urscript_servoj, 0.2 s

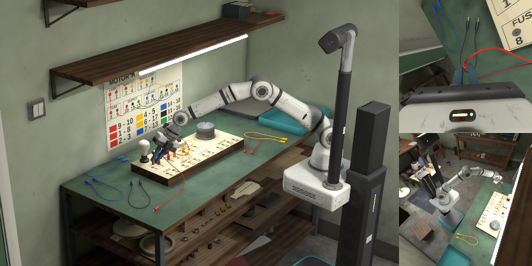R joints -50 50 66 14 32 62, 546 633 162, 24 49 -84, -29 -79 -55, 11. Torso joints 522. Base. Camera -1267 2177 1337, 65 -65 -40, -71 -71 1
servoj([-0.8794, 0.8724, 1.1600, 0.2508, 0.5573, 1.0755])
rq_move(229)
set_torso([0.522])
set_base([0.000, 0.000, 0.0000])

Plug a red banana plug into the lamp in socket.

servoj([-0.8542, 0.8765, 1.1278, -0.1414, 0.5901, 1.0468])
rq_move(255)
